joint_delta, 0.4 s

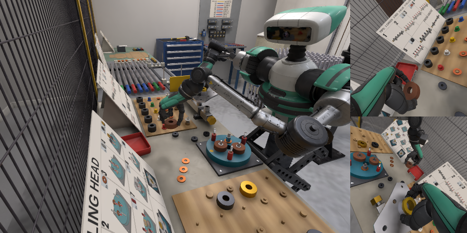R joints 112 78 -78 139 86 -73 38, 406 -167 155, 0 1 -100, 90 44 0, 39, tips 16 19 124, 24 73 125, 7 74 125, -10 43 55, -22 42 51. L joints 86 21 -58 85 57 -80 23, 618 3 118, 0 0 -100, -86 51 0, 28, tips 15 -17 124, 15 -75 125, 6 -45 63, -10 -42 56, -22 -42 51. Torso joints 192. Base. Camera 805 591 480, -29 -83 -48, -95 32 1

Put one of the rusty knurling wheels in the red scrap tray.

R501501501500502499499485t503533489i497482495m500484495r500500500l500500500 L496515505513502496501485t501480496i502521495m500500500r500501501l500500500 B501496497
